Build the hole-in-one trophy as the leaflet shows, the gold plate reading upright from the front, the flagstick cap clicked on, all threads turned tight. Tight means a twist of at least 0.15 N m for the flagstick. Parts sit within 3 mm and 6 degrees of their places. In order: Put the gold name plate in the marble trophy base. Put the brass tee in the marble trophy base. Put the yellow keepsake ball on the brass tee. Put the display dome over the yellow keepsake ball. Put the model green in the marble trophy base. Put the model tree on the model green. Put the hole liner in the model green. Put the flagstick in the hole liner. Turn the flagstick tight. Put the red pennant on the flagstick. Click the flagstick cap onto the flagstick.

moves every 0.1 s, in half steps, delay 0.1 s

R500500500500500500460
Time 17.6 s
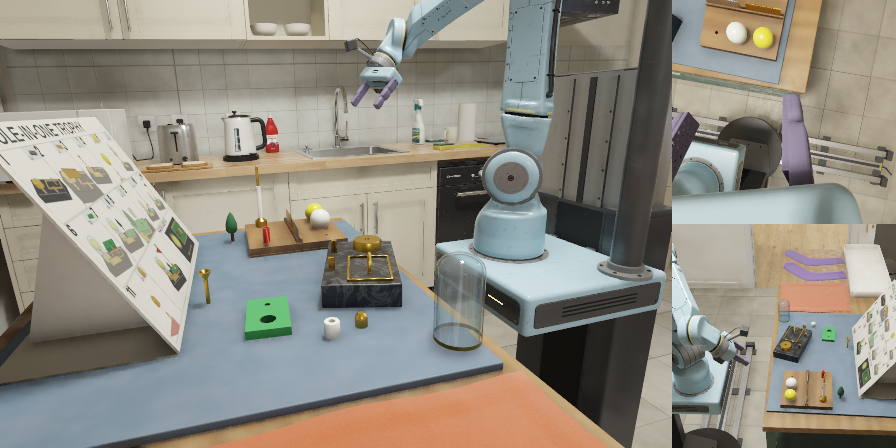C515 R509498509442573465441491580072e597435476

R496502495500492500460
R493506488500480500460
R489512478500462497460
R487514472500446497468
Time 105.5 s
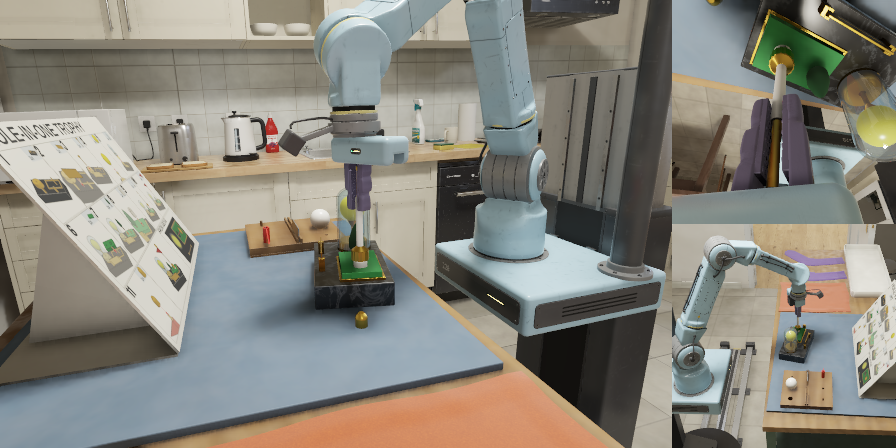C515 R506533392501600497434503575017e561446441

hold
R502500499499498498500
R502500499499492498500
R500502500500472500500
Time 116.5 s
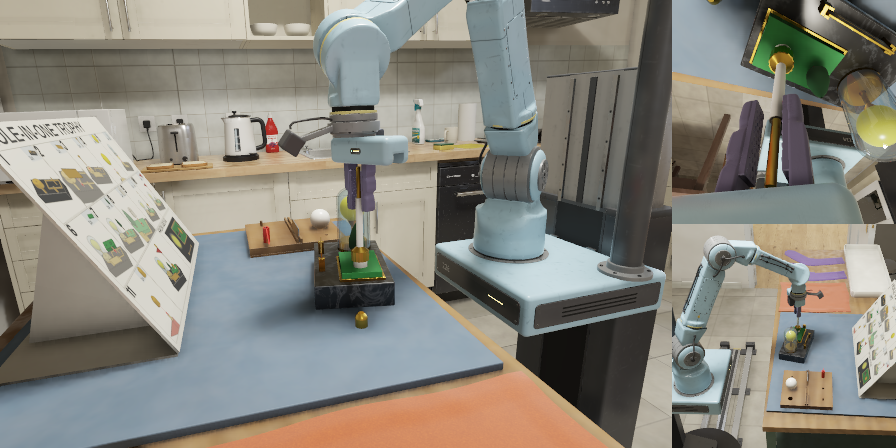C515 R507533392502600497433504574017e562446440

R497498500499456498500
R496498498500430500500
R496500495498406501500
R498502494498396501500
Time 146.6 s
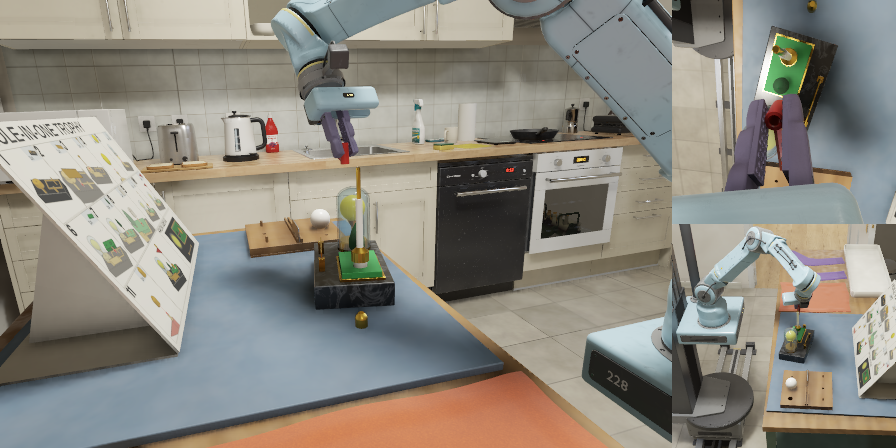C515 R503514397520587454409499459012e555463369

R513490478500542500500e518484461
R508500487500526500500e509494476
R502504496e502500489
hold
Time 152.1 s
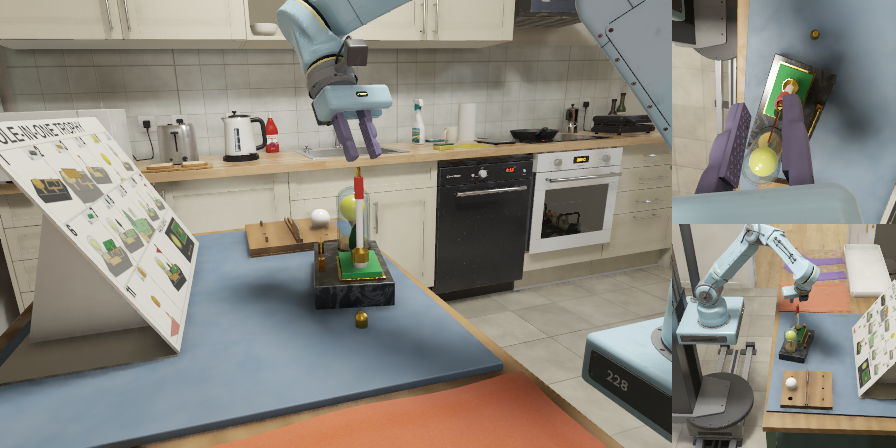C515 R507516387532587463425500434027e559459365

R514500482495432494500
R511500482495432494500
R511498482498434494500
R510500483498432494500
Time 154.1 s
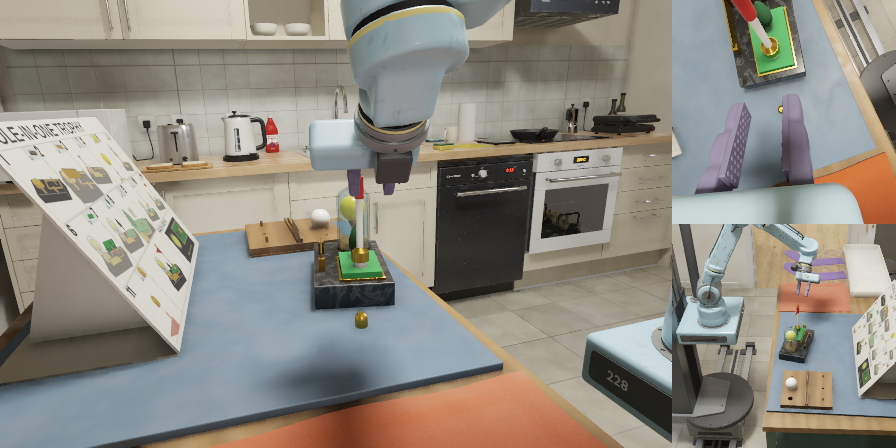C515 R513525368490571569599500515027e584445352

R499572478507438502500
R499596478504444502500
R499608488501464502500
R499606496500484500500
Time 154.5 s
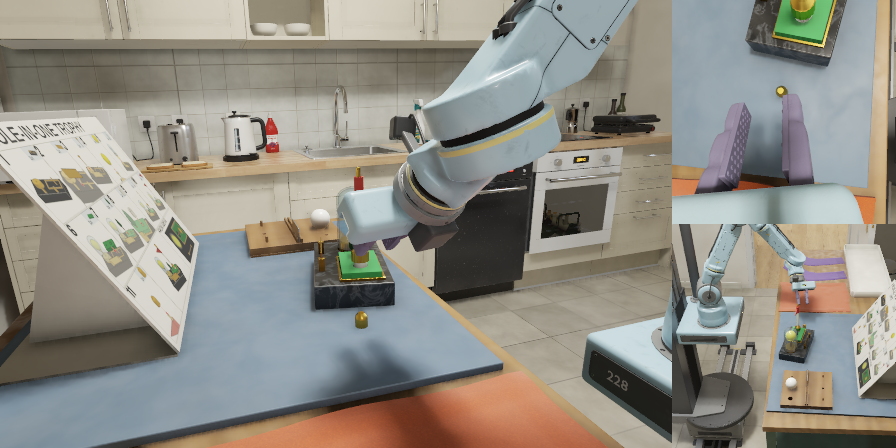C515 R513547364462568562585500552027e582447349

R496582505500496500500e449534466
R494554509
R498526507
hold
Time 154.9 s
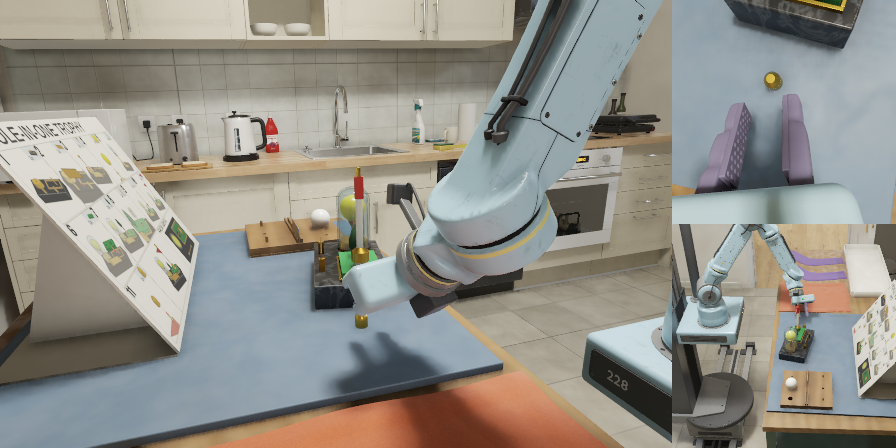C515 R512557365462568562585500553027e573453344

hold
hold
R493512510
R485522519498500501500
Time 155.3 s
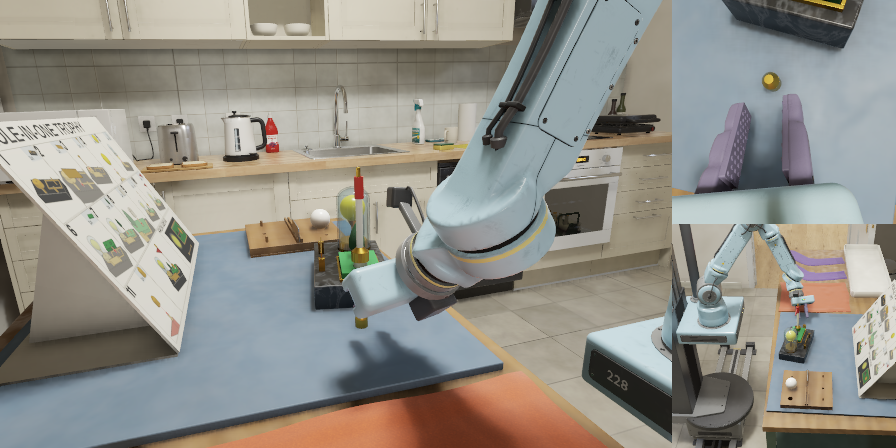C515 R511558367461568562585500552027e573454344

R481528525
R483526523
R486520515
R488514511
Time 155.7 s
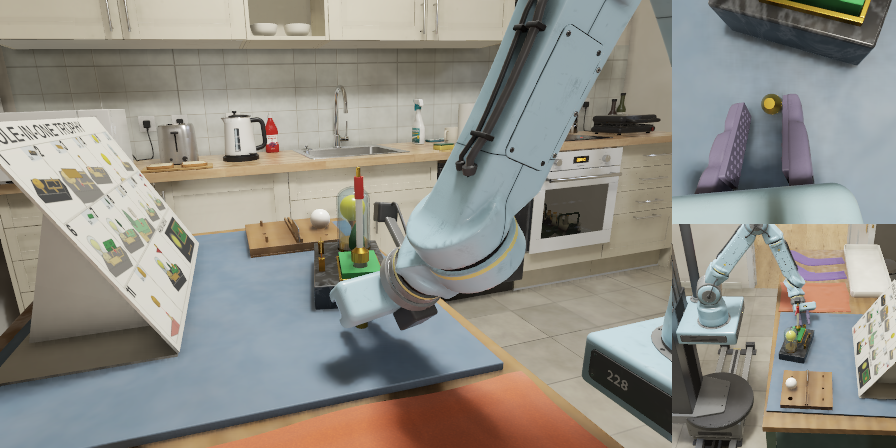C515 R507563371461569562585501553027e567457344

hold
hold
hold
R499500498500500500473
hold
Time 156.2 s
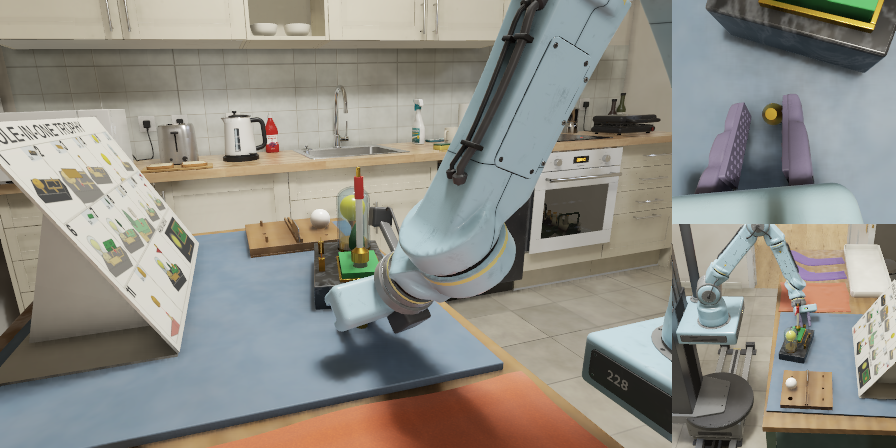C515 R507564371461568562585501552027e566458344

hold
hold
hold
hold
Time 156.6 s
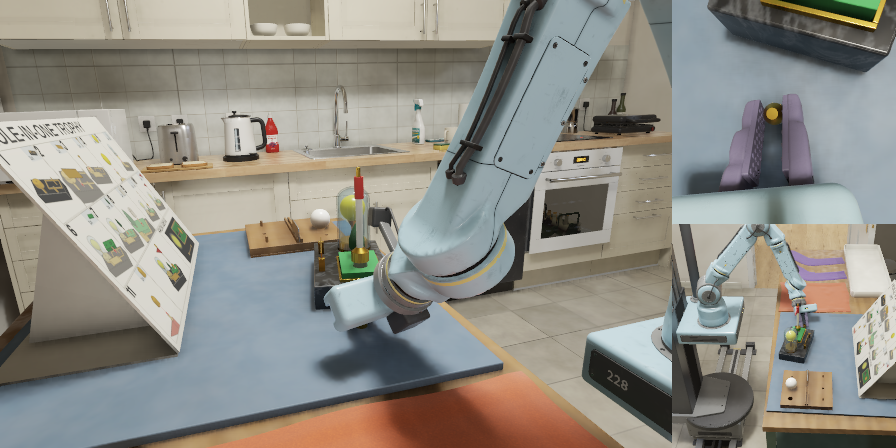C515 R507564371461568562585501552015e566458344

hold
hold
R501480504
R502456509
R505430519
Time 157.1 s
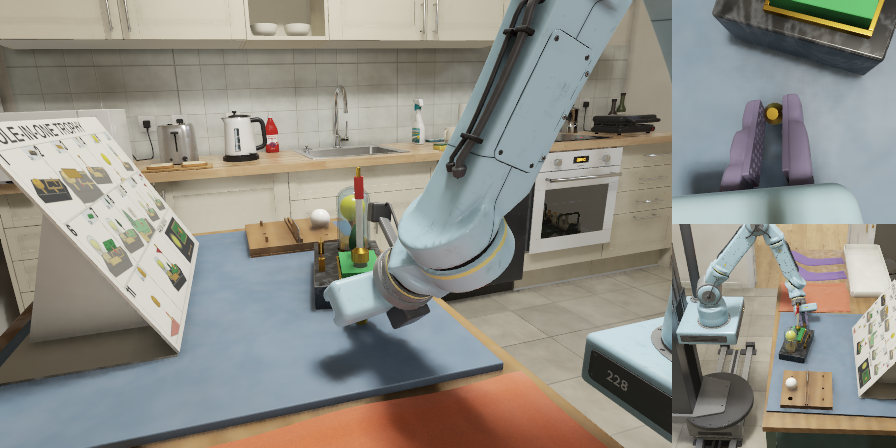C515 R507559372461569562585501552015e569455346

R503416528
R507404535
R507396540
R507394540
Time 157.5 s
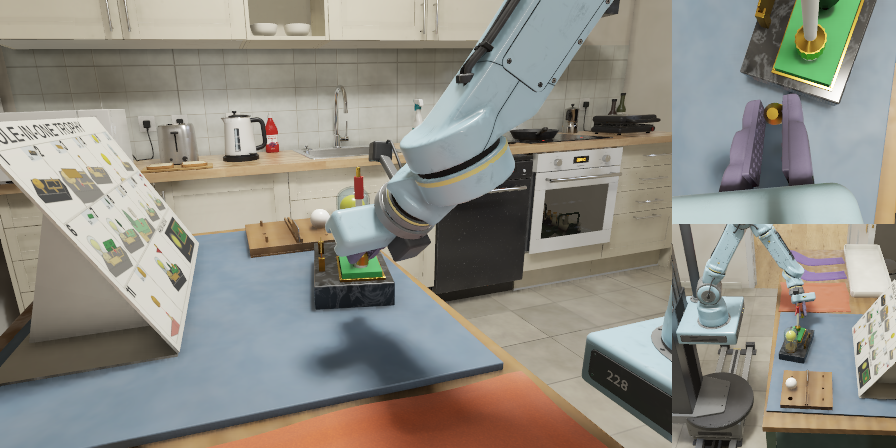C515 R508539379461569562585501553015e583445355

R506398541
R506402538500500497500
R505414534
R503446523500500500500
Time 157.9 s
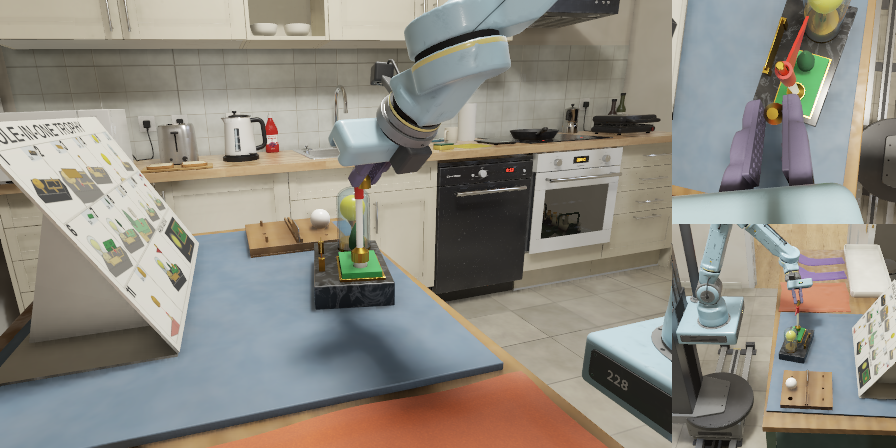C515 R509518387462569561585500553015e597439363

R504476515
hold
hold
R498500501
hold
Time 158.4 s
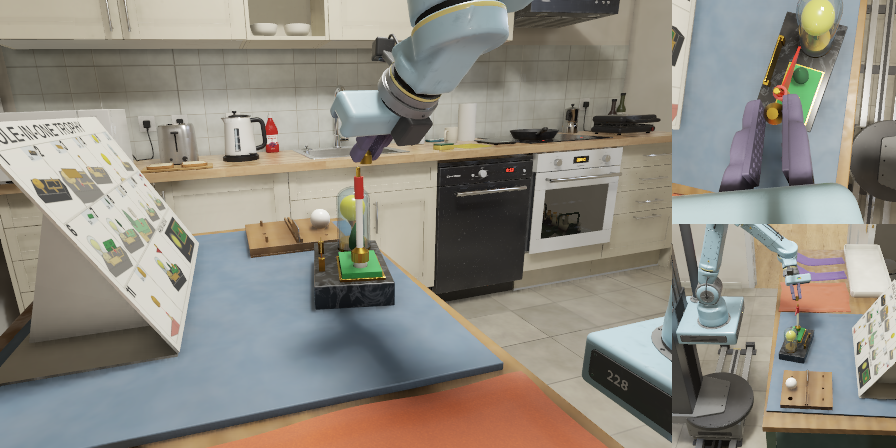C515 R510515389462569561585500553015e599439364

hold
R497500502
R495500506
R494500509
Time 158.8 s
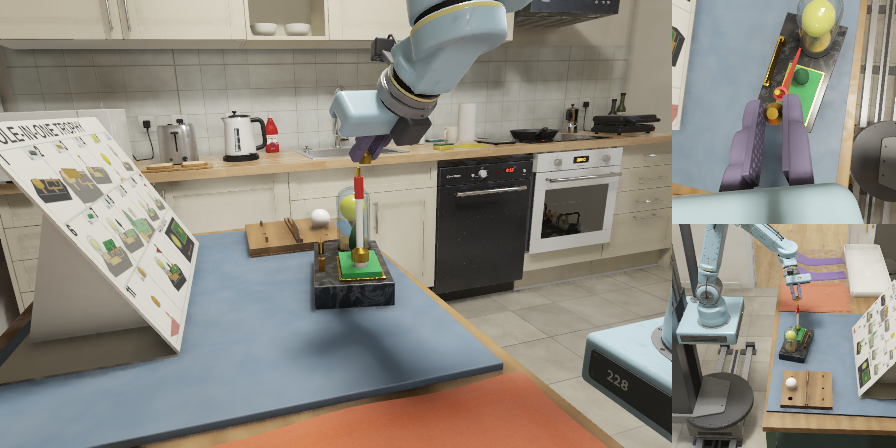C515 R509515390462569561585500553015e599439364

R496500511
R496502511501500502500
R494502509
R494502509
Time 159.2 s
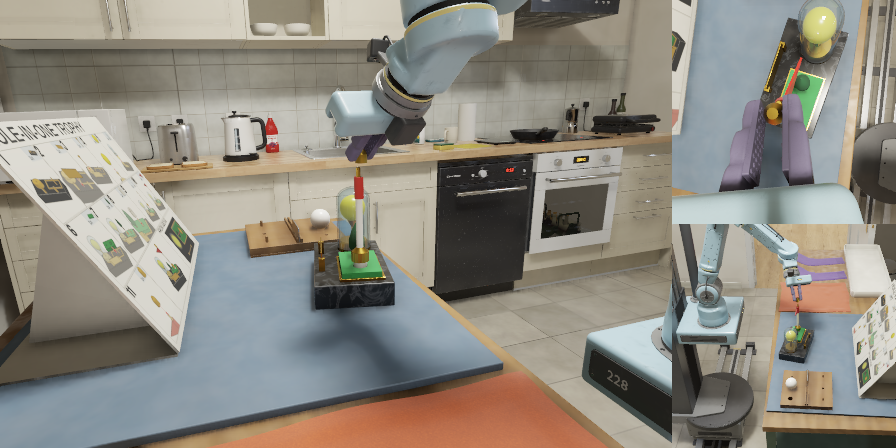C515 R508515392461568562585501553015e598439364

R494502509498500501500
hold
hold
R500506500
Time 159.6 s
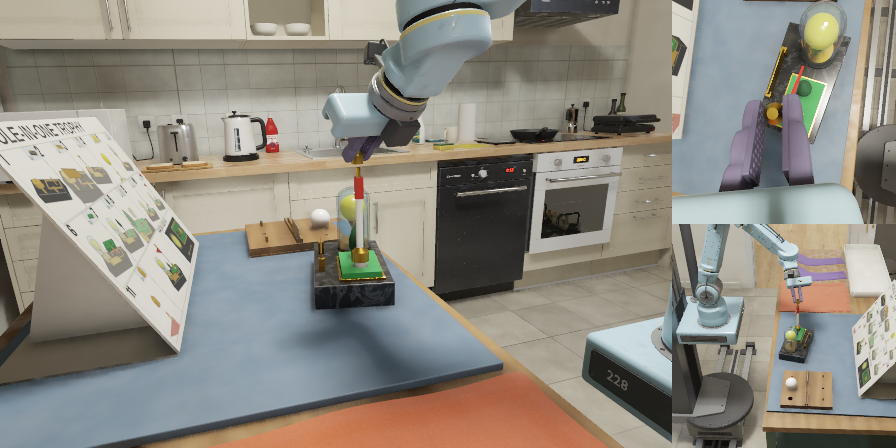C515 R507516393461569561585502553015e597439364

R500510500
R500512500
R500510500
R500512500
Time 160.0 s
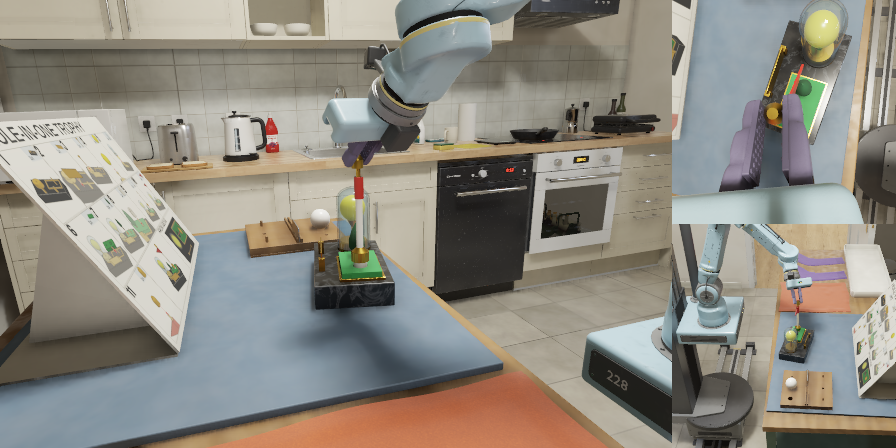C515 R507517393461569561585502553015e596440364

R500512500
R500510500
hold
hold
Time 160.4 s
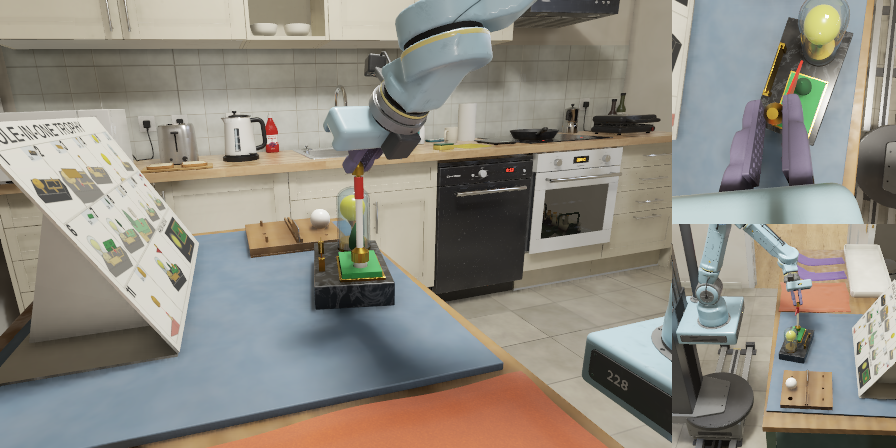C515 R507519393461568561585502553015e595440364

R500506500
R500508500
R500510500
R500514500
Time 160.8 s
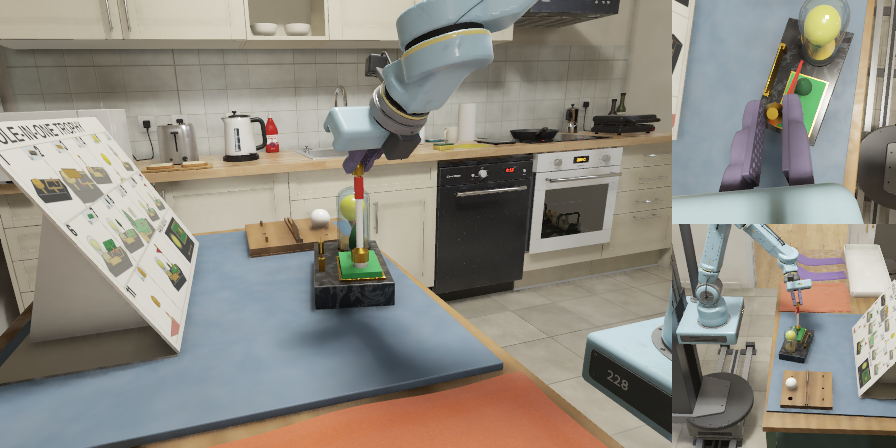C515 R507520393460568562585502553015e595440364

R499512498
hold
R499506498
R499502498
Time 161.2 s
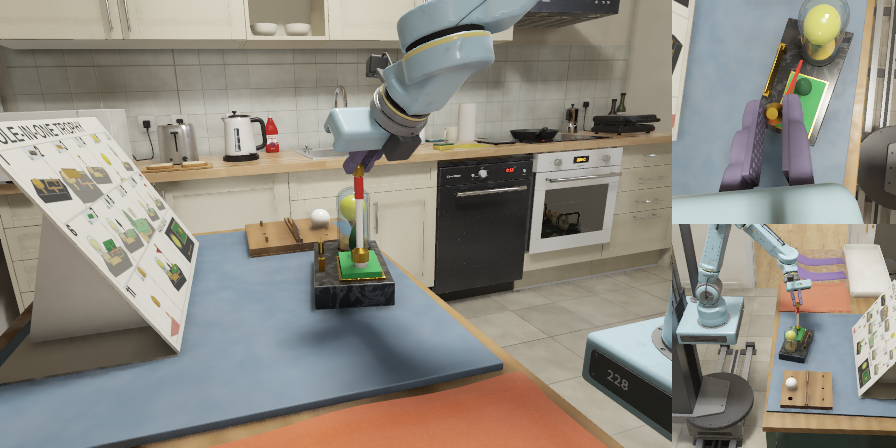C515 R507520393460568562585502552015e595440363

R500498500
R499496498
hold
hold
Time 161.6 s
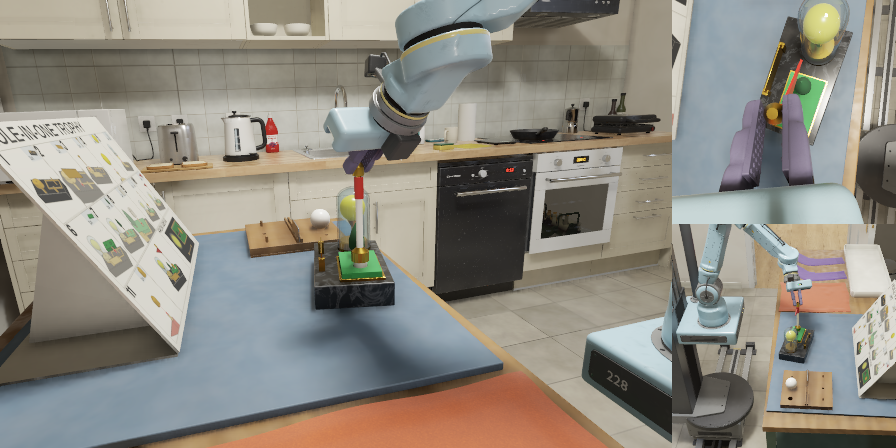C515 R507520393461569561585501552015e595440364

hold
R500498500500500500510
hold
hold
R500500500
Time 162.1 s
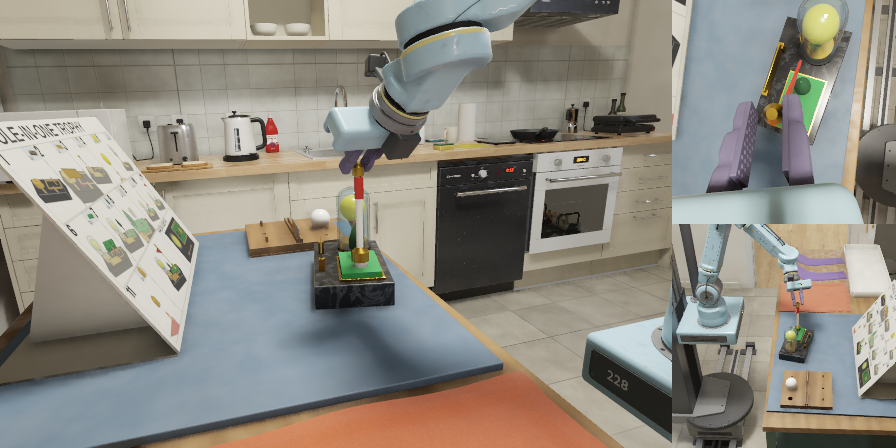C515 R508519393461569561585501552025e595440364

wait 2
R502500499
R505496496
R512484489
R517472480
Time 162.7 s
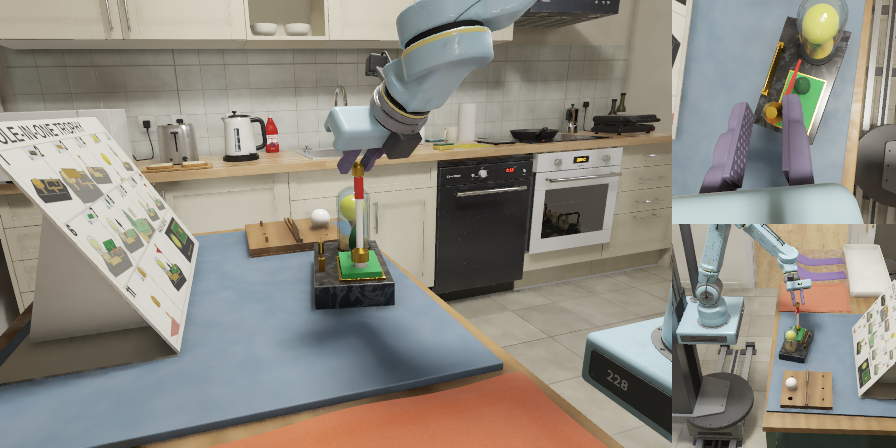C515 R508519393461569561585501552025e597439364

R520450470
R521430464
R522420466
R519428473
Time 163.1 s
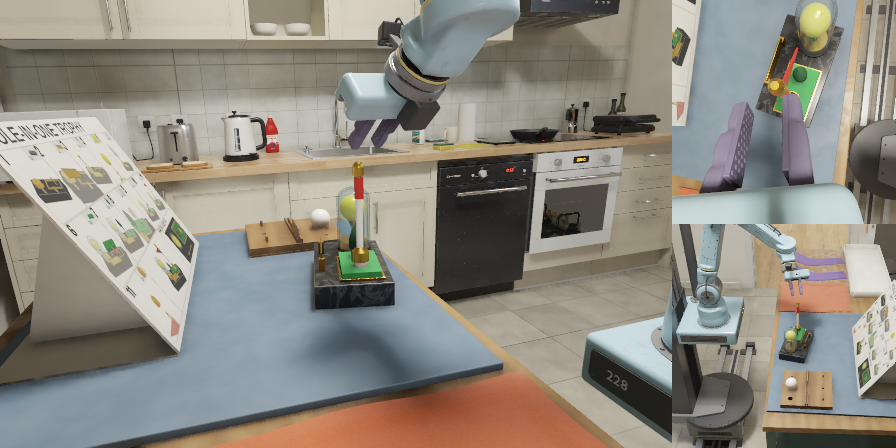C515 R513506386461569561585502553025e607437366

R513442478
R508462487
R502482493
hold
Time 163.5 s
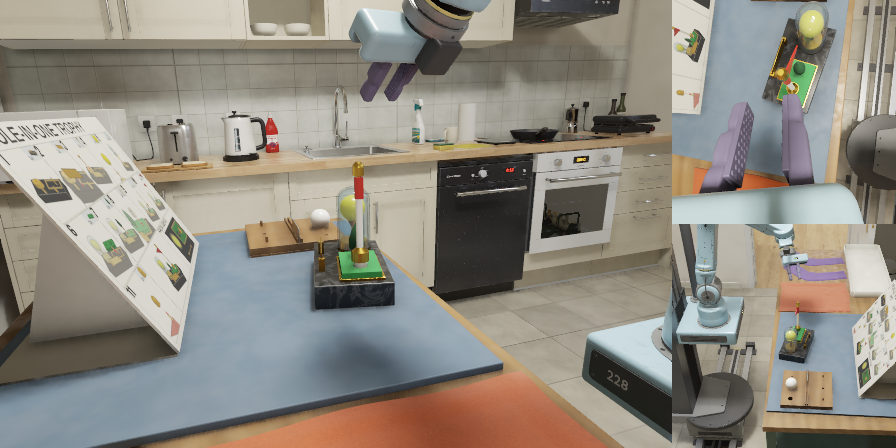C515 R516495382461569561585502553025e612436367

hold
hold
hold
hold
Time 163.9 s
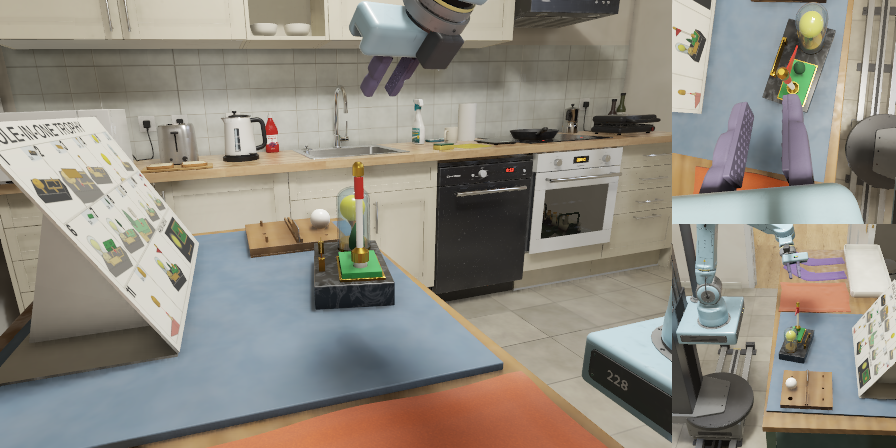C515 R516495382461569561585501552025e612436367

hold
hold
hold
hold
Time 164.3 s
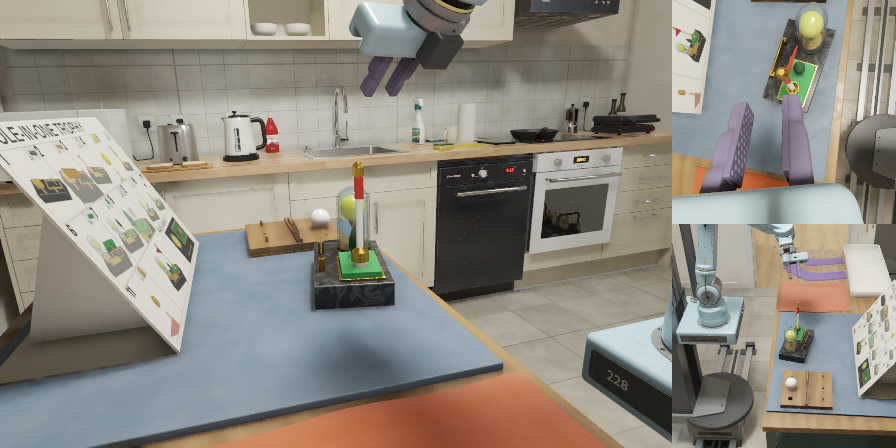C515 R516495382461569561585501552025e612436367

done
